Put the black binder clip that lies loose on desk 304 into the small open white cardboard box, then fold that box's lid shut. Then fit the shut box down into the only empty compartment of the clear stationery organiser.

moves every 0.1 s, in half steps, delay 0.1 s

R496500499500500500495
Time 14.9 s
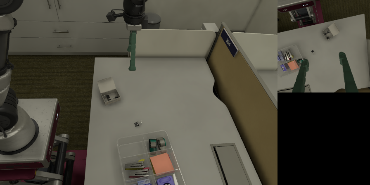C549 R504625401499600500492500600096e423543363

R499512496500498500500
R503534486500496500485
R507562475500494500500
R510584465501492498490
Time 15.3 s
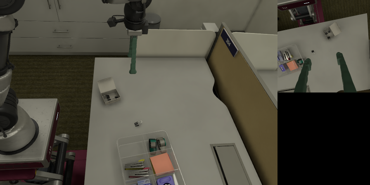C549 R505633398499600499489500599081e425543363

R512594462501492498500
R512598462501492498491
R512600460501490498500
R514598460501490498490
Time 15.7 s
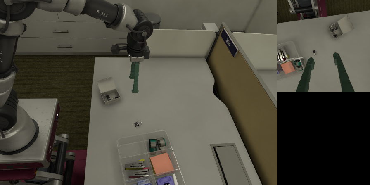C549 R508652391499600500483500599062e430545363

R514598460501490498500
R512600460499490497490
R512596462499492497500
R512594462501492498496
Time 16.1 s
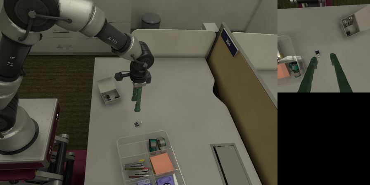C549 R512677381500600500475500597042e444552362

R510580467501492498500
R506556477501494498500
R502530488
hold
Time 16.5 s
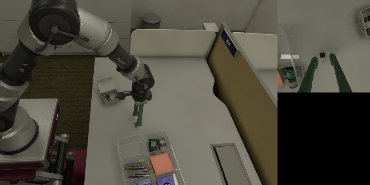C549 R514691376500600501471499596038e453558360

R496500499498500499500
hold
hold
R498500499500498500500
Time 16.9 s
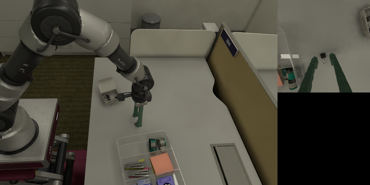C549 R514691376500600500471500596038e453558361

R498504499
R498508499500498500500
R499510497500496500500
R499510497
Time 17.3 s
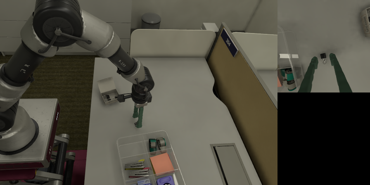C549 R514693375500600500469500595038e454559361

R498508499
R498508499
R498510499
R498510499
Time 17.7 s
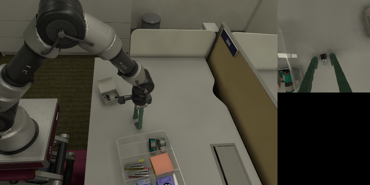C549 R514695375500600500468500595038e456561361

R498510499
R496508501
R496508501
R498508499
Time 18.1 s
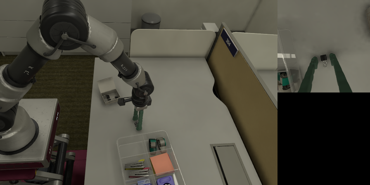C549 R514698375500600500468500595038e457562361

R498510499
R498498499
hold
hold
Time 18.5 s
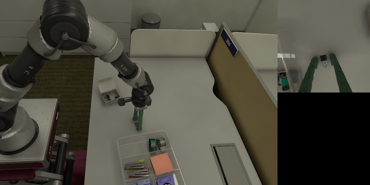C549 R514698375500600500468500595038e457562361

hold
hold
hold
R498498499500498500475
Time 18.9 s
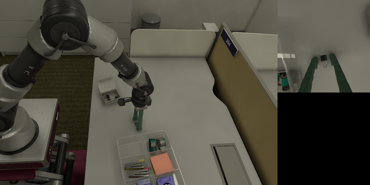C549 R514698375500600500468500595038e457562361

hold
hold
hold
hold
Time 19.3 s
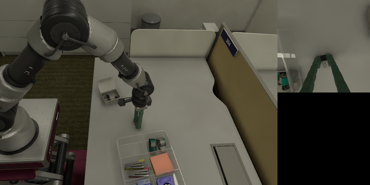C549 R514698375500600500467500595018e457562361

R497498501501500498494
hold
hold
hold
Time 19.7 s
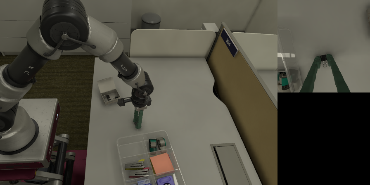C549 R514698375500600500467500595018e457562361

hold
R496498499
hold
hold
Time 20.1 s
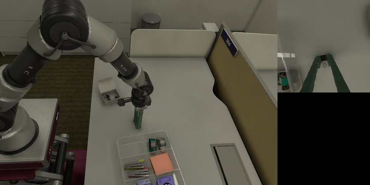C549 R514698375500600500467500595018e457561361

R496498501
hold
hold
R486488514500516500500
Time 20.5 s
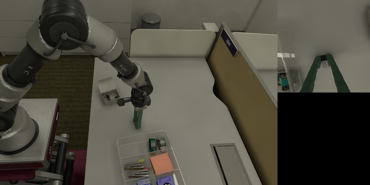C549 R514698375500600500467500595018e457561361

R472478530500534500500
R458468546500546500500
R450462556499556502500
R447460559499562502500
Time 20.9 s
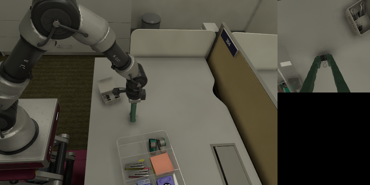C549 R506691384500600500500500600018e448556369

R446458561502564501500
R446458561502564501500
R446460561501564503500
R446460561499564502500
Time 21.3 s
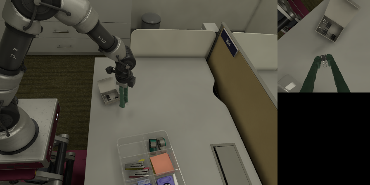C549 R495683398500600501548499588018e435551377

R447462559499562502500
R451470555500562500500
R458486546500558500500
R472510530500546500500
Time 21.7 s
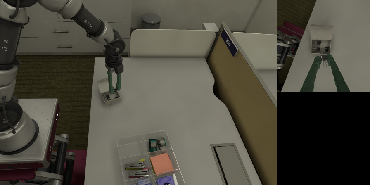C549 R485677410500600500582500558018e424548383

R486530514501532503500
R497524503502516501500
R498508499
hold
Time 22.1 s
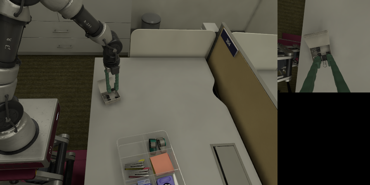C549 R484681411500600500589500545018e425550386

hold
R492514512
R484528522
R484534522498500499500
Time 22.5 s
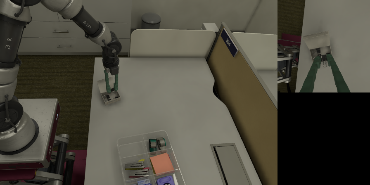C549 R482684414500600500589500545018e426551389

R490532516
R493528508
R494526504
R496524501
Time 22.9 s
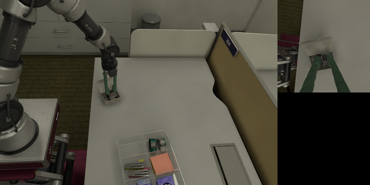C549 R481691416500600500589500545018e429555393

R498522499
R498512499
hold
hold
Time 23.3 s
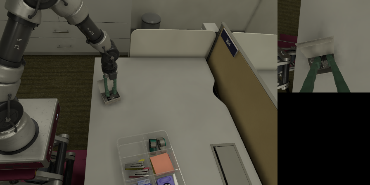C549 R481694416500600500589500545018e431556394

hold
R497500501500502500510
R497500501500502500505
hold
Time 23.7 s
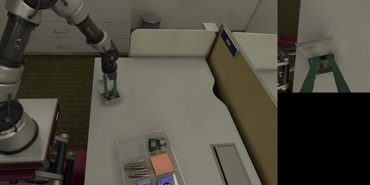C549 R481695416500600500590500544026e431556394

hold
R498492499
R498476499
R496460499
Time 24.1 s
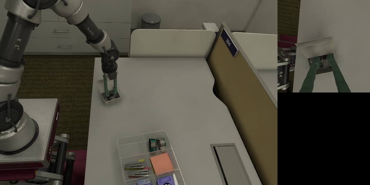C549 R481694416500600500590500544023e430556394

R494450498
R496446499
R497454497
R495466496
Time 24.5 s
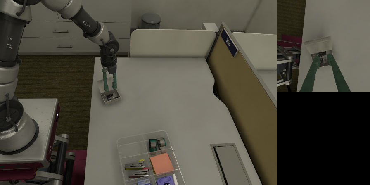C549 R481682416500600500590500544023e424550388

R496482499
hold
hold
hold
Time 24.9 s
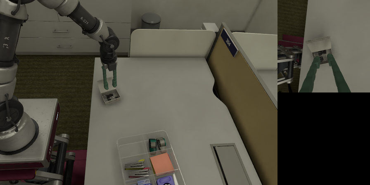C549 R481680415500600500590500544023e423550387

R480488520
R464478547
R450480573
R447492587
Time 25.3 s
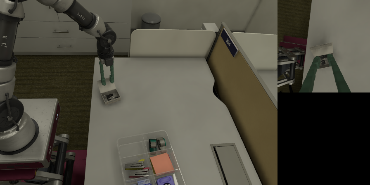C549 R475677425500600500590500544023e418549390

R461520567
R481542536
R495540507
R500526494
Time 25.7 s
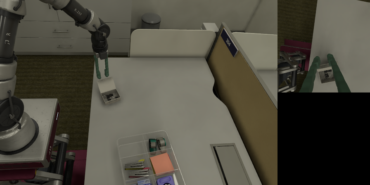C549 R470684434500600499590500544023e418553397

R502508488
R503496486
R505490487
R505488487
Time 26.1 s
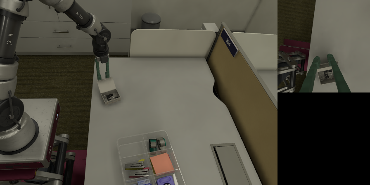C549 R471684431500600500590500544023e419553396

R503490486
R504490484
R505488485
R505488485
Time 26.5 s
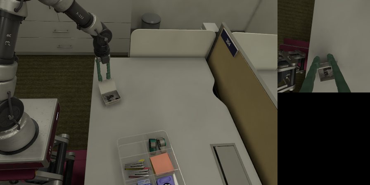C549 R473682428500600500590500544023e419551394

R504488484
R504488482
R507488481
R507490481
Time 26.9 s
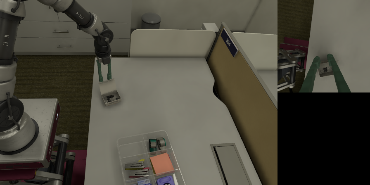C549 R474680424500600500590500544023e419550391

R507490481
R507492479
R509494476
R509498474
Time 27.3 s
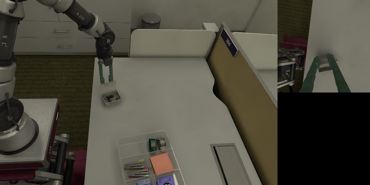C549 R477679420500600500590500544023e420549388

R510504472
R513510471
R513518471
R513526471
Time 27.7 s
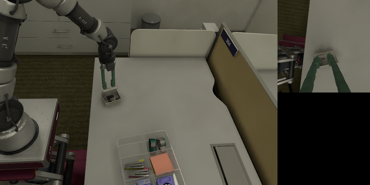C549 R480681413500600500590500544023e423549387

R509536476
R506540483
R502534490
R499524496
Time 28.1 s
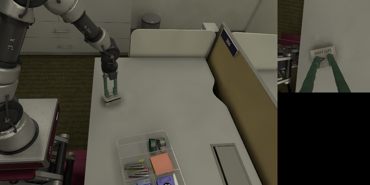C549 R482689409500600500590500544023e429552388

R498510499
hold
hold
R498488499506498502531
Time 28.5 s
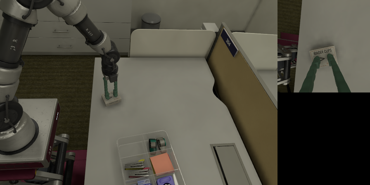C549 R482691409500600500590500544023e430553389

R499476496513498505540
R500478487529500515540e554506451
R502488484543500522540e579518441
R508494484551500525524e595530430
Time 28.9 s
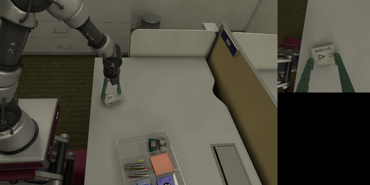C549 R482687407490598519589500545080e436551378

R508494484549500524516
R507492488540500519500
R503494491529500513500
R499496496515500505500
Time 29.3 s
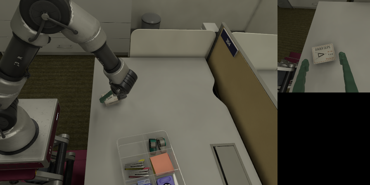C549 R484686404477585547590500545096e448556364

R498498499
hold
hold
hold
